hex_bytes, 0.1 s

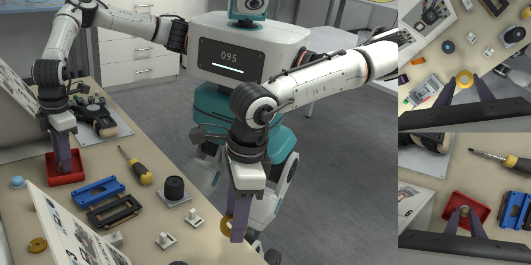R -321 594 785, 0 100 0, 66 0 -75, 27. L 103 512 514, 0 100 0, -7 0 100, 53. Base. Camera 616, 3 52 86, 100 -7 0

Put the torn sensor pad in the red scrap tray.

80080180C800800800B00800800800800800800A93800800800
